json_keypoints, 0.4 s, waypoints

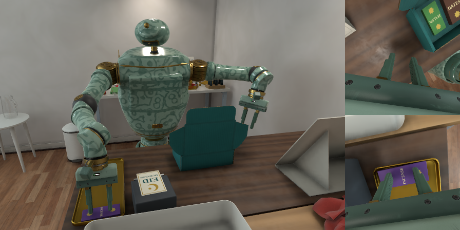R 742 -255 37, 27 0 -96, 5 -100 1, 43. L 479 354 140, 10 -26 -96, -71 -69 11, 32. Base. Camera 1308 -156 518, -92 19 -34, 21 98 0
{"right": {"points": [709.9, -254.8, 152.4, 740.7, -223.2, 36.4, 743.8, -286.4, 37.2]}, "left": {"points": [466.7, 384.7, 255.9, 460.1, 336.1, 143.4, 497.0, 372.1, 137.6]}, "base": [0.0, 0.0, 0.000]}

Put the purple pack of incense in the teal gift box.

{"right": {"points": [709.6, -254.8, 141.9, 740.5, -223.2, 26.0, 743.6, -286.5, 26.8]}, "left": {"points": [466.6, 384.6, 256.0, 460.1, 336.0, 143.4, 497.0, 372.0, 137.7]}, "base": [-0.2, 0.1, 0.000]}
